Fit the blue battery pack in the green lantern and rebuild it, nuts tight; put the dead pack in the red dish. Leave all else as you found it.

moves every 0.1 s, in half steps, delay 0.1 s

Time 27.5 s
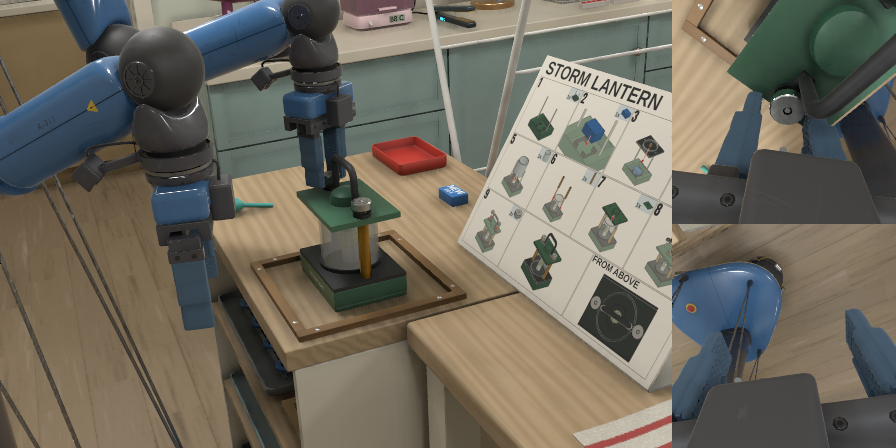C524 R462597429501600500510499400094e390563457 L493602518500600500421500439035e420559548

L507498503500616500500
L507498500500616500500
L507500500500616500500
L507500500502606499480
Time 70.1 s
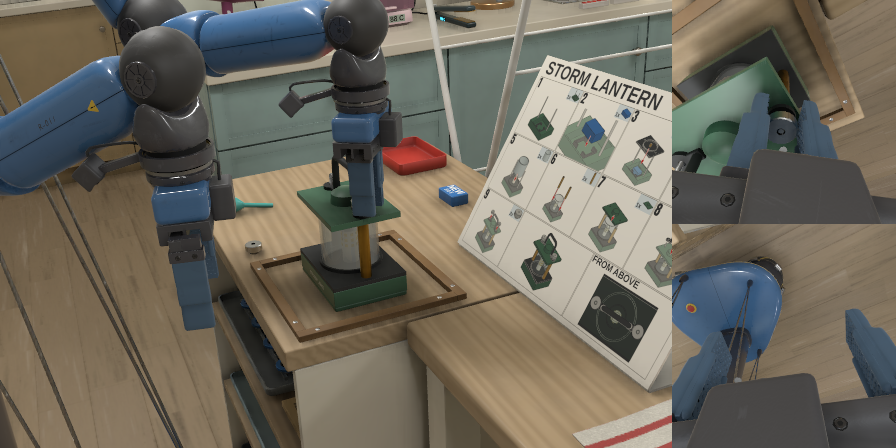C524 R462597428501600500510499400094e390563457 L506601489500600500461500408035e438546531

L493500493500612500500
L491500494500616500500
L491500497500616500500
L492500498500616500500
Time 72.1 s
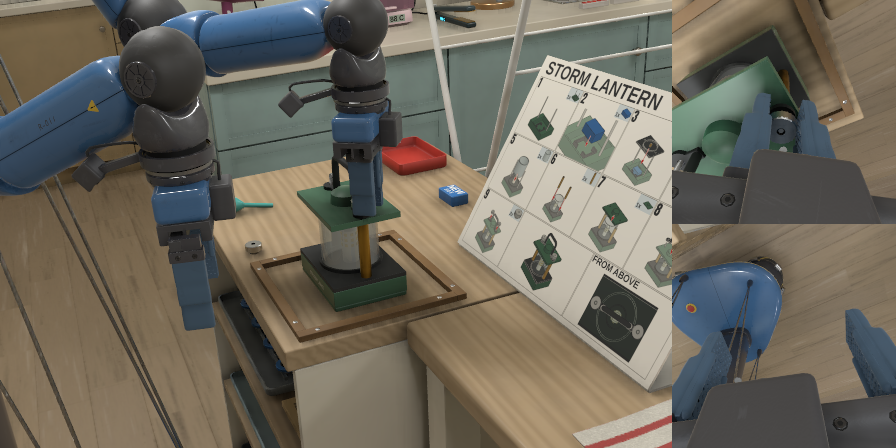C524 R462597428501600500510499400094e390563457 L506601489500600500468500405023e438546531

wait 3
L499496498
hold
hold
L499496498500500500512
L499496498500510500500
L497496495500550500500
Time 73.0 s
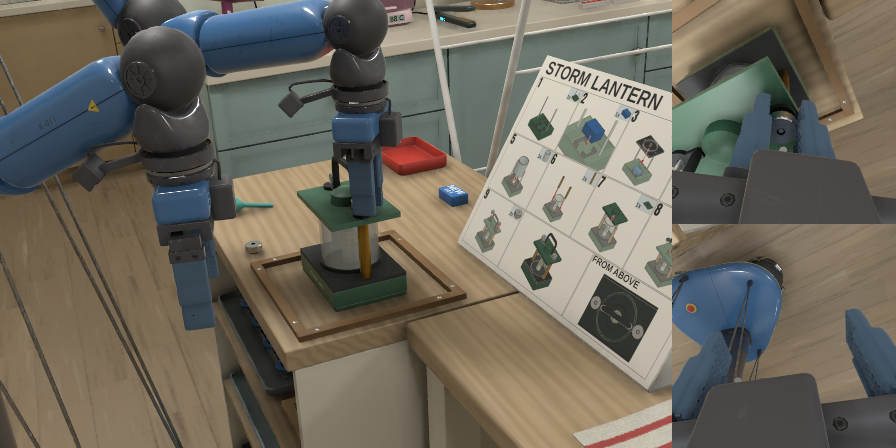C524 R462597429501600500510499400094e390563457 L506601489500600500467500406023e438546531

L495496493500592500500
L493498493500610500500
L492502496500614500500
L492502498500616500500
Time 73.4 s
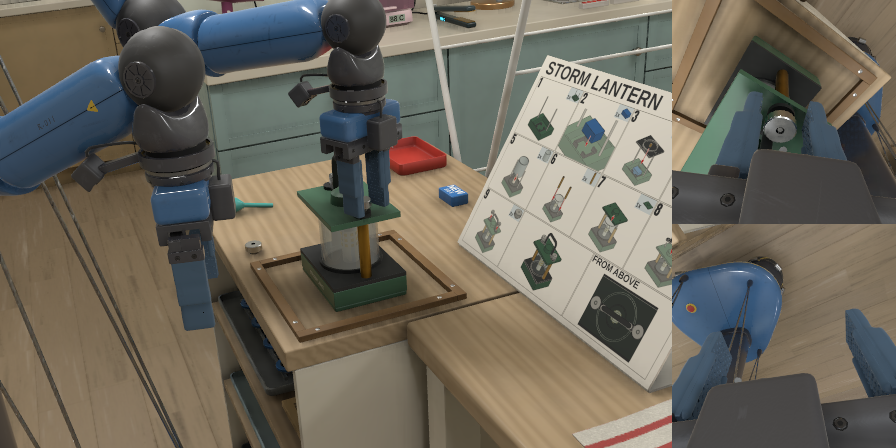C524 R462597428501600500510499400094e390563457 L505601487500600500415500448035e437546530

L490500500500616500500
L491500501502616499500
L492500503502608499480
L494500502501566502500
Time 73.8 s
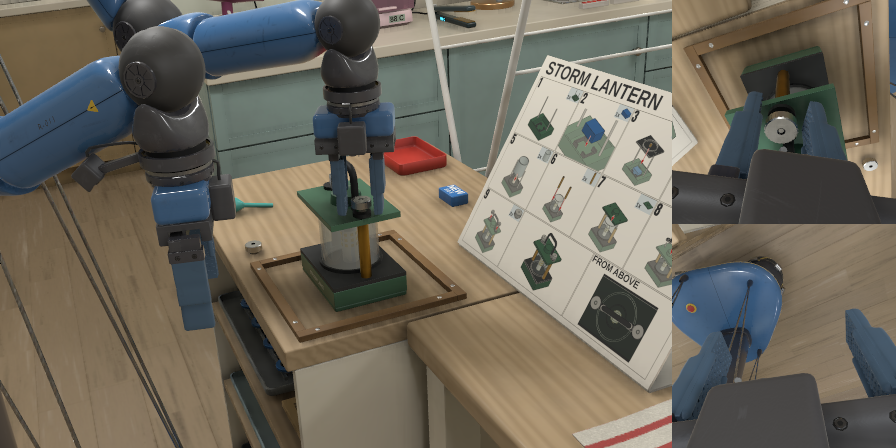C524 R462597429501600500510499400094e390563457 L503601487500600500406500533035e435547531

L497498499500512500500
L504498499500454500500
L509500499500408500500
L510500500500388500500
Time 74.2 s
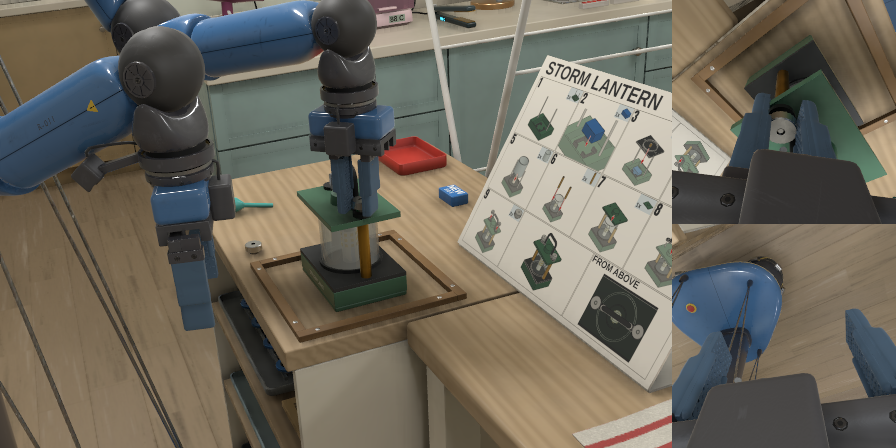C524 R462597428501600500510499400094e390563457 L503601487500600500404500527023e436546531

L508500502500384500491
L508500504500384500500
L506500505500384500500
L505500507500384500500
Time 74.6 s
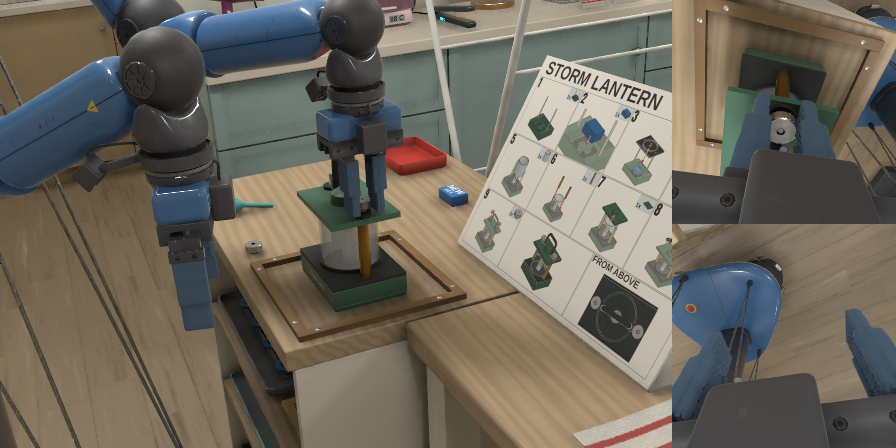C524 R462597428501600500510499400094e390563457 L505601488500600500418500442023e438545530

L503500508500392500512
L501500504500434500500
L497500499500488500500
L495500496500548500500
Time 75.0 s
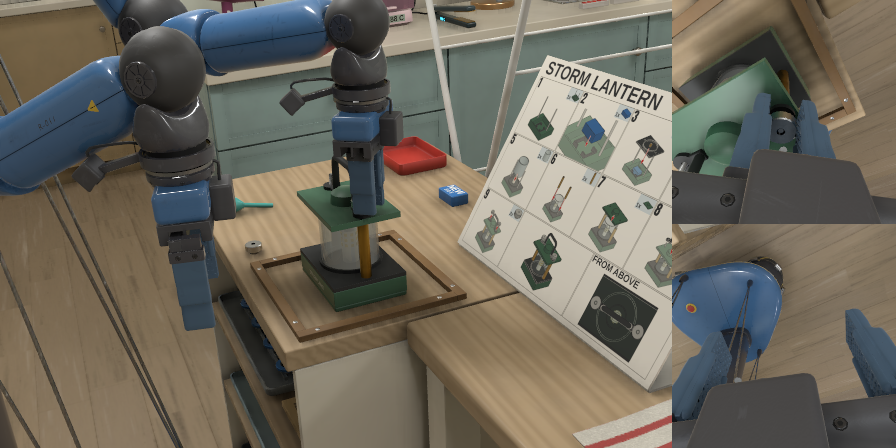C524 R462597429501600500510499400094e390563457 L506601489500600500467500406023e438545531

L494498495500592500500
L494498492500612500500
L493500493500616500500
L492500496500616500500
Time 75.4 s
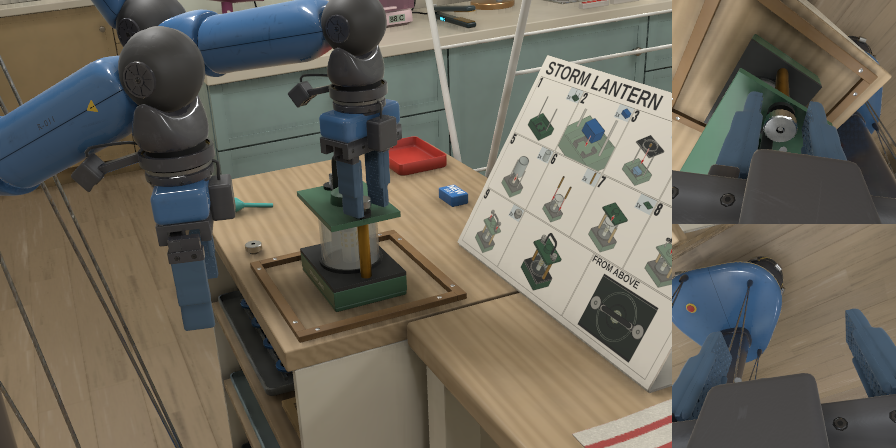C524 R462597428501600500510499400094e390563457 L505601487500600500414500449035e437546530

L492500498500616500500
L491500501500616500500
L491498504500606500480
L495498503500566500500
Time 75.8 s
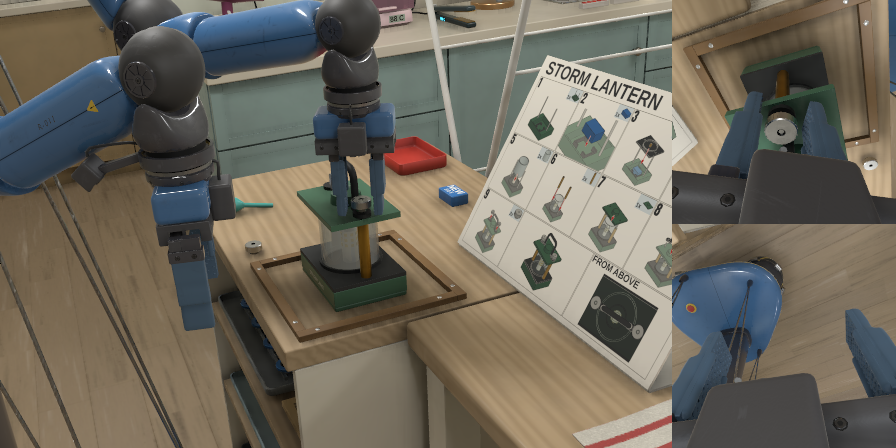C524 R462597428501600500510499400094e390563457 L503601487500600500406500533035e436547531

L498500501500514500500
L503500498500454500500
L508500497500406500500
L509498499500388500500
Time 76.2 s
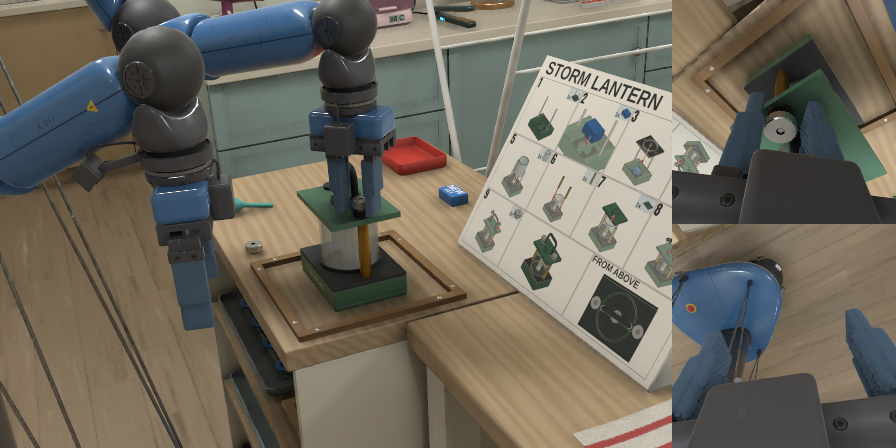C524 R462597429501600500510499400094e390563457 L503601487500600500404500527023e436546530

L508498502500386500500
L508498504500384500500
L506498505500384500491
L505498507500384500500
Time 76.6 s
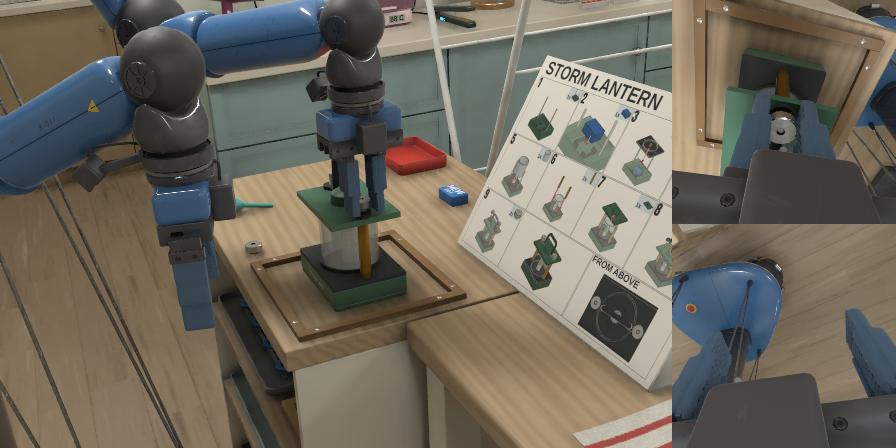C524 R462597428501600500510499400094e390563457 L505601488500600500418500442023e438546530

L502498506500392500512
L501498504500434500500
L497498499500486500500
L495498496500546500500
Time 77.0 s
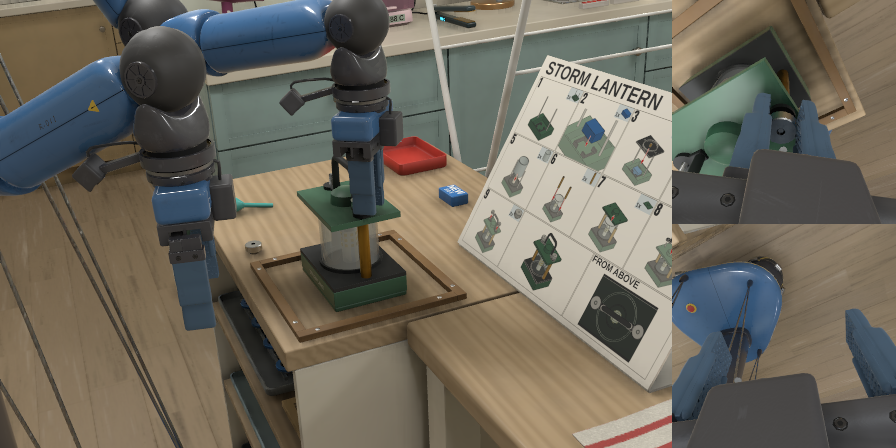C524 R462597429501600500510499400094e390563457 L506601489500600500467500406028e438545531

L495500493500594500500
L495500493500612500500
L494500495500614500500
L491500497500616500500
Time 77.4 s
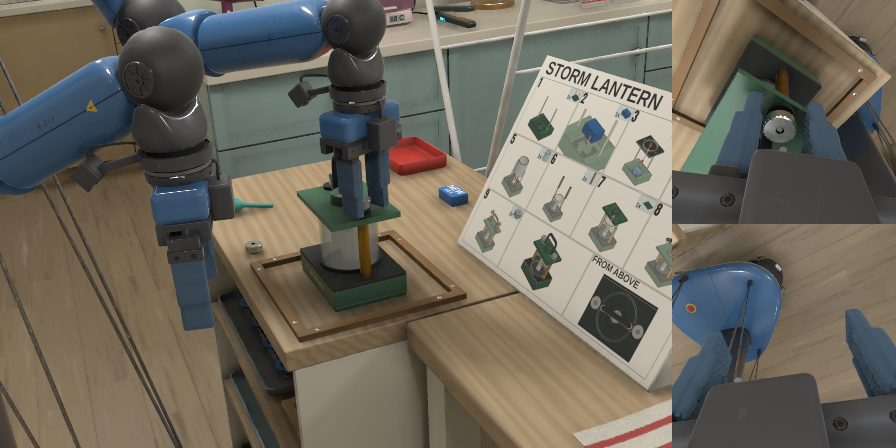C524 R462597428501600500510499400094e390563457 L505601487500600500415500448035e437546530

L490500500500616500500
L491498501500616500500
L491498501500608500480
L494500502500566500500
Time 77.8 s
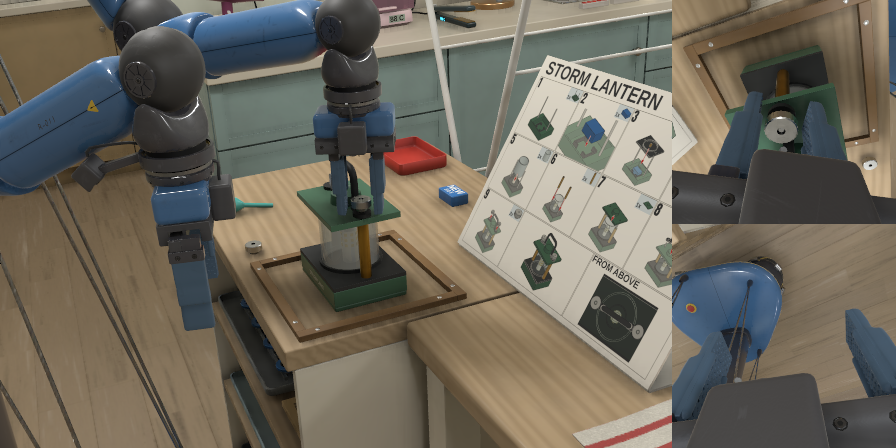C524 R462597428501600500510499400094e390563457 L503601487500600500406500533035e436547531

L498500501500514500500
L504500499500454500500
L509500499500406500500
L509500499500388500500
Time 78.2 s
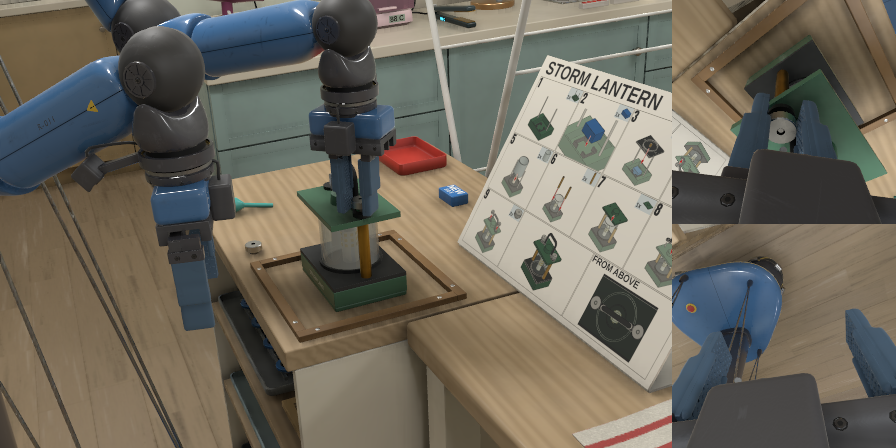C524 R462597428501600500510499400094e390563457 L503601487500600500404500527024e436546531

L508500502500384500500
L508500504500384500500
L506500505500384500500
L505500507500384500500
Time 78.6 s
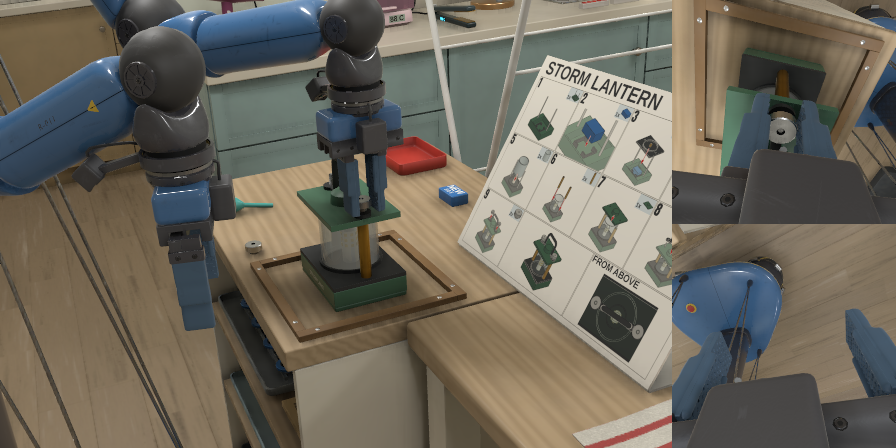C524 R462597428501600500510499400094e390563457 L505601487500600500412500452024e437546530

L503500508500392500511
L501500504500434500500
L497500499500488500500
L495500496500546500500
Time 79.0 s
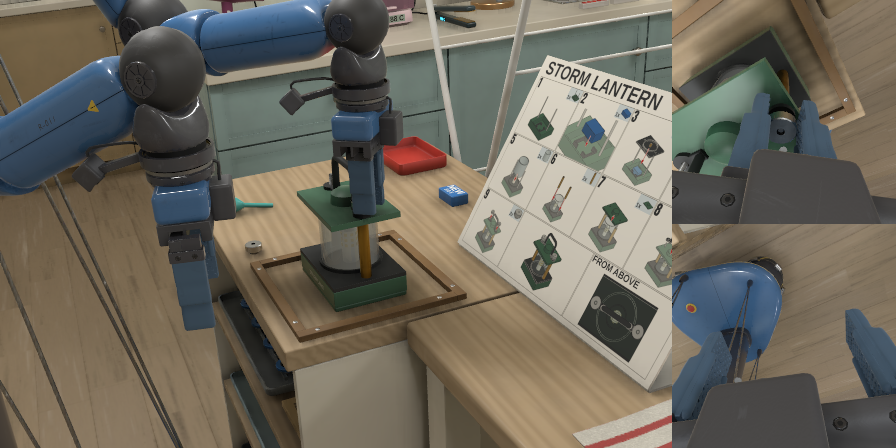C524 R462597429501600500510499400094e390563457 L506601489500600500467500406029e438546531

L495498493500592500500
L494498492500612500500
L494498495500616500500
L492500498500616500500
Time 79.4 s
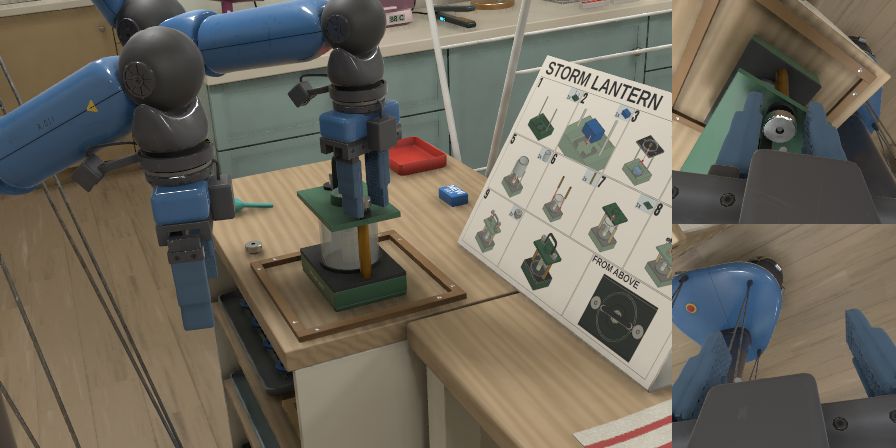C524 R462597428501600500510499400094e390563457 L505601487500600500414500448035e437546530

L490500500500616500500
L490500500500616500500
L491500501500608500480
L495500503500566500500
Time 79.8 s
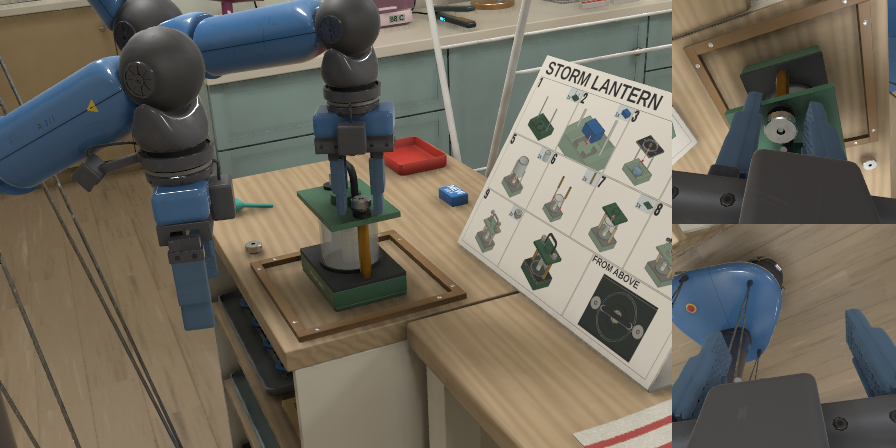C524 R462597429501600500510499400094e390563457 L503601487500600500406500533035e436547531

L500498500500514500500
L504498499500454500500
L508500497500406500500
L509500499500388500500
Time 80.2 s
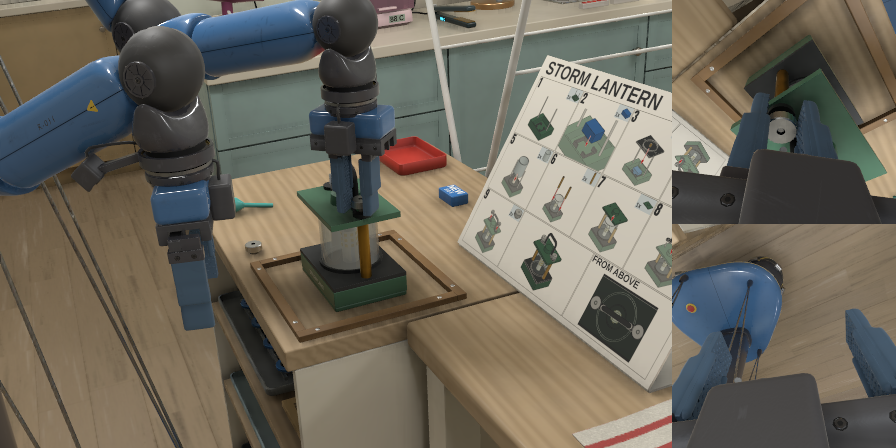C524 R462597428501600500510499400094e390563457 L503601487500600500404500527024e436546530

L508500502500384500500
L508500504500384500500
L506500505500384500500
L505500507500384500500
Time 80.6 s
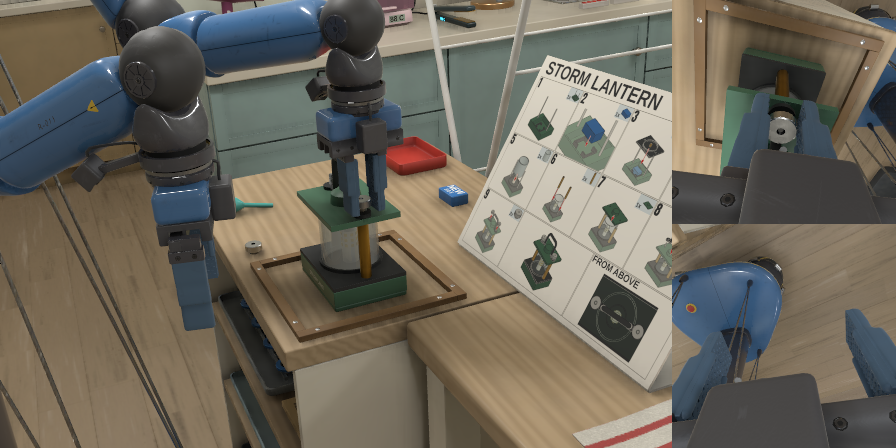C524 R462597428501600500510499400094e390563457 L505601488500600500418500442024e438546531

L502500506500392500500
L501500504500434500500
L498500501500478500500
hold
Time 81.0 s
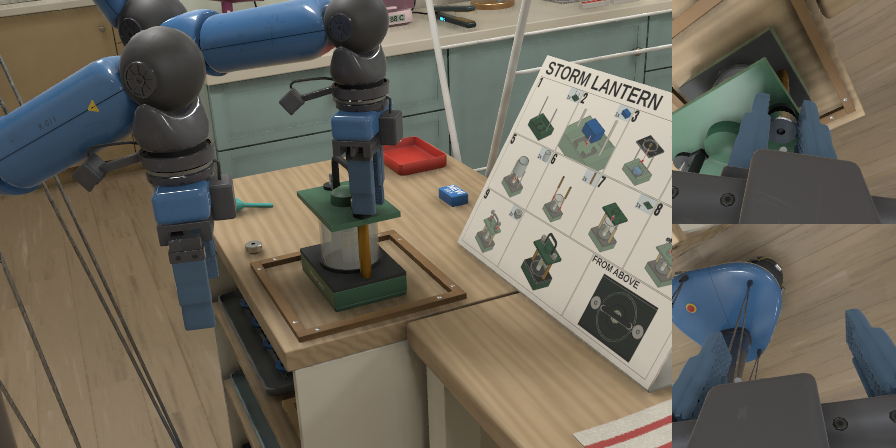C524 R462597429501600500510499400094e390563457 L506601489500600500468500405024e438546531

hold
L497500499500500500511
L496500498500510500500
L495500496500550500500
